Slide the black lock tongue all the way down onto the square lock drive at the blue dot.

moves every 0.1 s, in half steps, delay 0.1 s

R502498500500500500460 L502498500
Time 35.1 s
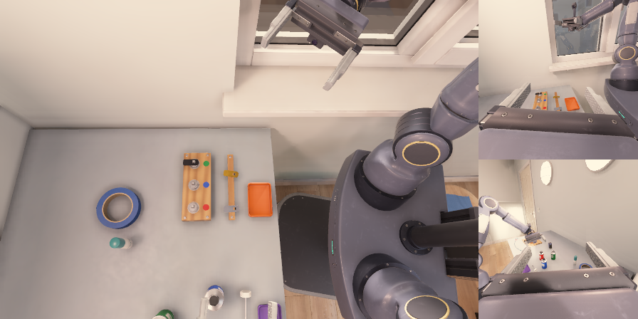C569 R529580320443507418418490556110e630550338 L510624232508507599598518491110e562566175

R493508497503502496460
R478524490506508491460
R459548480507514483460
R443568471511518476460
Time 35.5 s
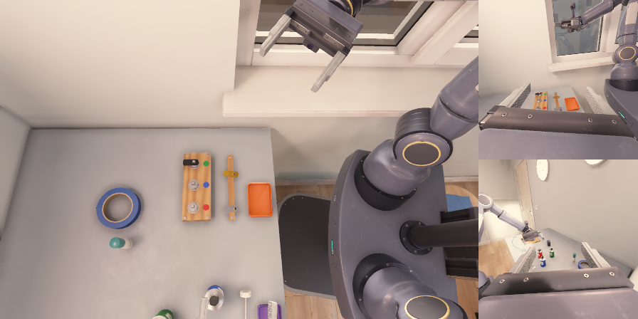C569 R526584319441512420420492559084e629550339 L510624232508507599598518491110e562566175

R435582467514522472460
R435588465514526472464
R441590466514526472500
R444594465514526472500
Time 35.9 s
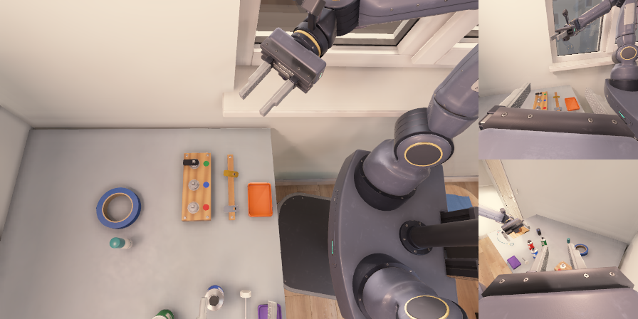C569 R512601312433530432429502571032e623550342 L510624232508507599598518491110e562566175

R448596465512528472500
R453598469511530474500
R456600473511530474500
R461598478511528474500
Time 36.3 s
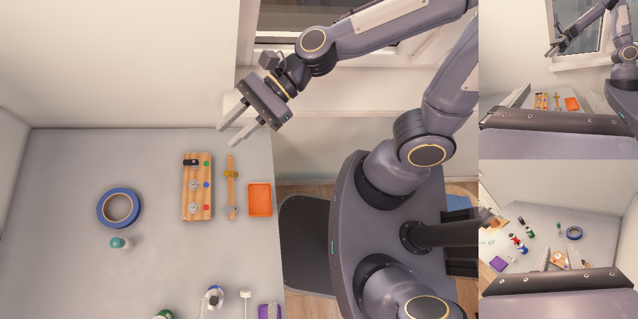C569 R501621305430549449445508583032e611552346 L510624232508507599598518491110e562566175

R464596485511530474500
R467594490513530476500
R470594496513530476500
R473592505513530474500
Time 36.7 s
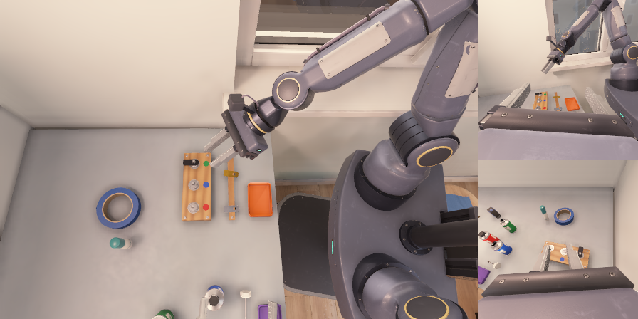C569 R493642302432566468465509593032e593553341 L510624232508507599598518491110e562566175

R477584516513530474500
R479580526515528474500
R483566533512524478500
R488550532510520482500
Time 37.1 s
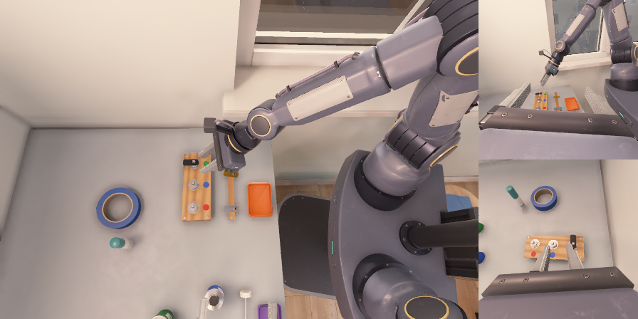C569 R488659306441580488486504599032e578555316 L510624232508507599598518491110e562566175

R492534529509516487500
R496524522506510491500
R499514514503506494500
hold
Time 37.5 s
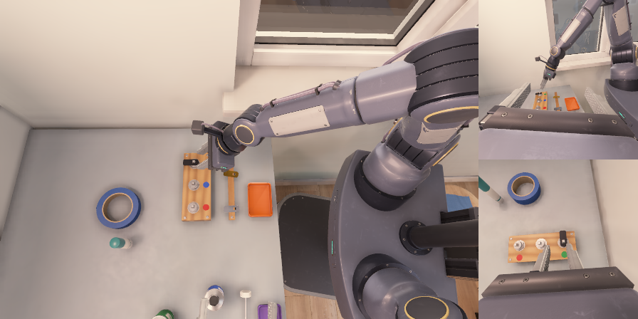C569 R486667311448585498496500600032e570561300 L510624232508507599598518491110e562566175

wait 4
R504498503
hold
R504498503
hold
hold
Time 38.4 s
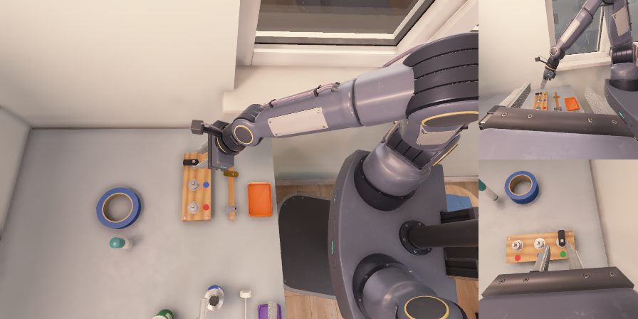C569 R486667311448585498496500600032e571561300 L510624232508507599598518491110e562566175

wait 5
R489506502
R477516506
R466524508
R462526509
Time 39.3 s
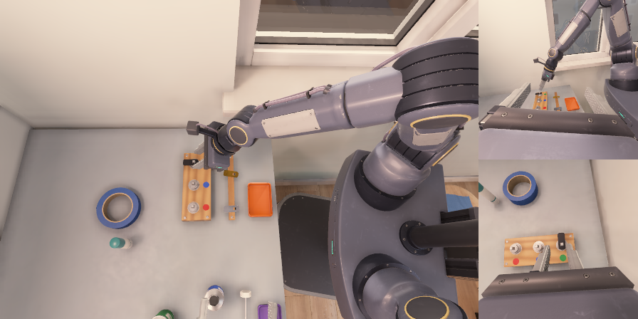C569 R483669312448585498497500600032e568563300 L510624232508507599598518491110e562566175

R460532507
R466534506
R479532504
R491526502
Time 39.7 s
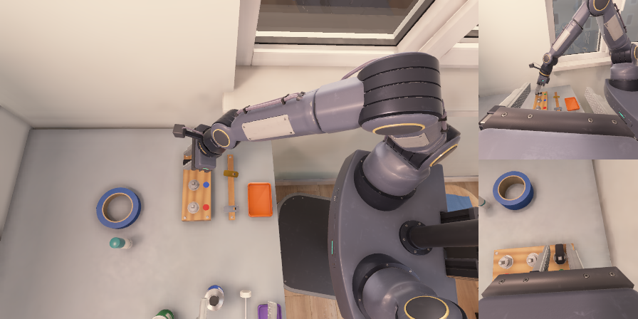C569 R475676313448586498497500600032e560569301 L510624232508507599598518491110e562566175

R498518502
R502512502
hold
hold
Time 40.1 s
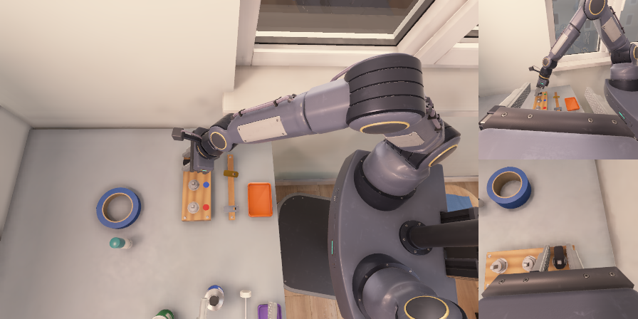C569 R474680313448585498496500600032e557572302 L510624232508507599598518491110e562566175

hold
R502498500500500500468
hold
hold
hold
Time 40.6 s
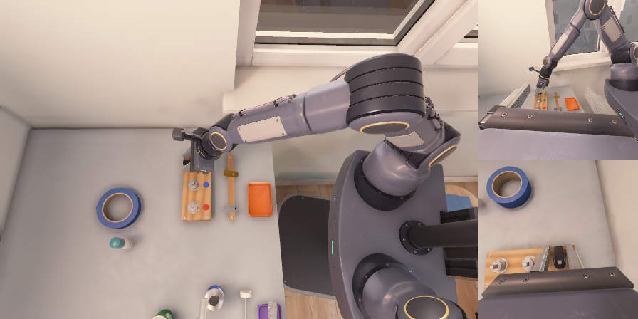C569 R474680313448585498496500600025e557572302 L510624232508507599598518491110e562566175

hold
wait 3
R502496500
R502490500
R502484500
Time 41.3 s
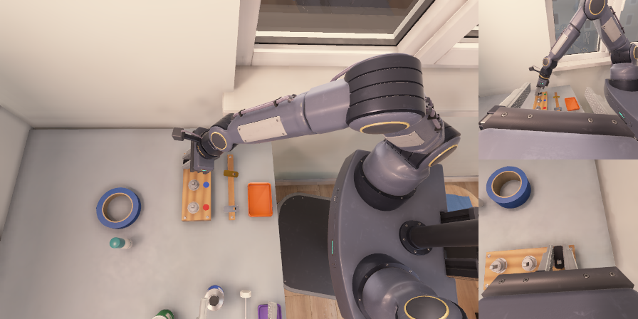C569 R474680313448585498496500600018e557572302 L510624232508507599598518491110e562566175

R502480500
R503476496
R502476490
R503482474
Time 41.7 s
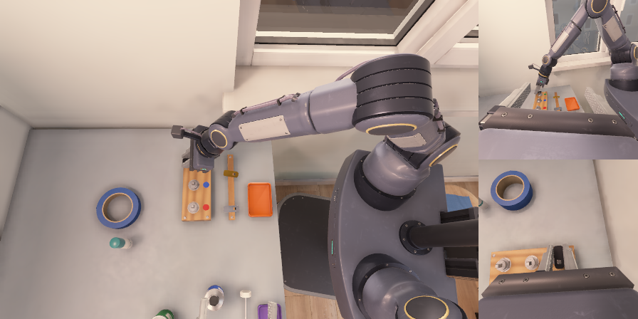C569 R474676313448585498496500600018e559570301 L510624232508507599598518491110e562566175

R505490454
R505498444
R504506446
R504510456
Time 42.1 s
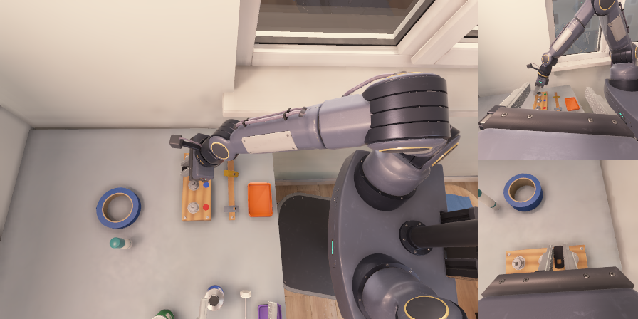C569 R474674304448585498497500600018e561570293 L510624232508507599598518491110e562566175

R504512470
R503510484
R501506494
hold
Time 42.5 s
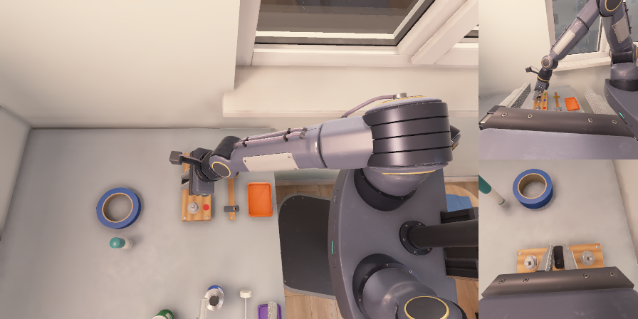C569 R474676297448585498497500600018e561573287 L510624232508507599598518491110e562566175

hold
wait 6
R504500501
R504502501
hold
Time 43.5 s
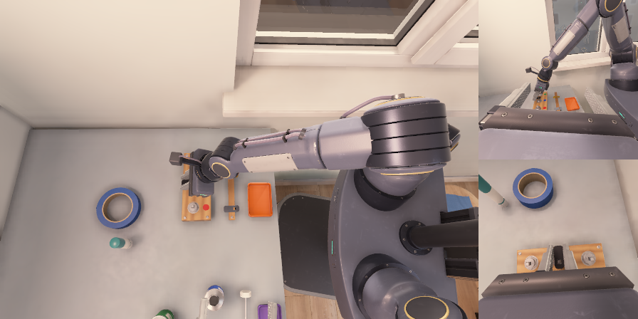C569 R474677297448585498496500600018e561573287 L510624232508507599598518491110e562566175

R502504500
R502504500
R502506500
R504508501
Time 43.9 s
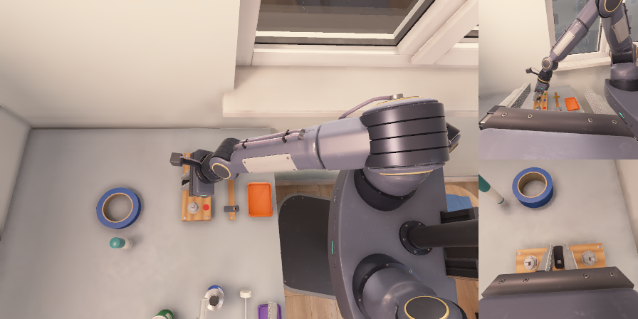C569 R474677297448585498497500600018e561573287 L510624232508507599598518491110e562566175

R504508501
R504508501
R504508501
hold
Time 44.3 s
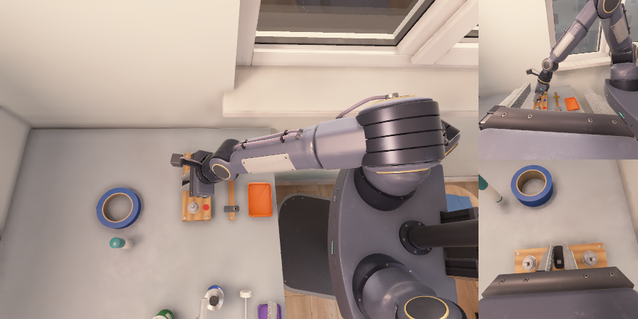C569 R474679297448585498497500600018e560574288 L510624232508507599598518491110e562566175

R504502501
hold
hold
R504502501500500500515
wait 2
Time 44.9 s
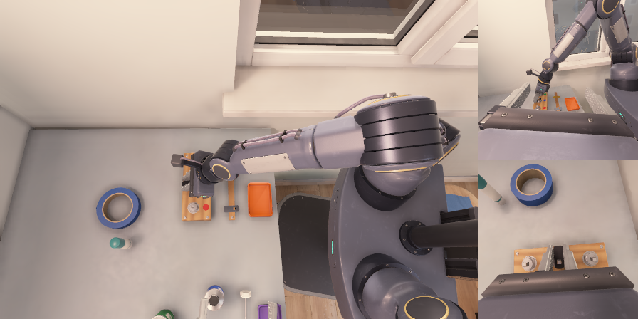C569 R474680297448585498497500600019e560574288 L510624232508507599598518491110e562566175

hold
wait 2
R502490502
R504478501
R514454501500500500540
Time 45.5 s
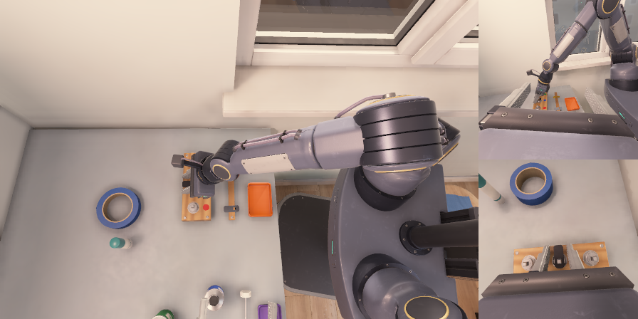C569 R475680297448585498497500600033e560574288 L510624232508507599598518491110e562566175

R530432504500500500540
R546420503500500500540
R558418503500500500540
R558432503500500500540
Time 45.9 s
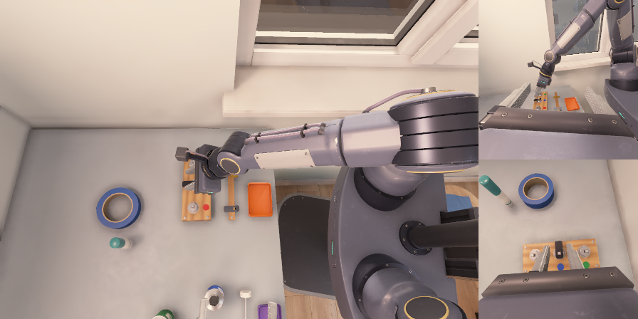C569 R480667297448585498496500600035e569566286 L510624232508507599598518491110e562566175

R546452505500500498540
R530472504500500498540
R514488503500500500531
hold
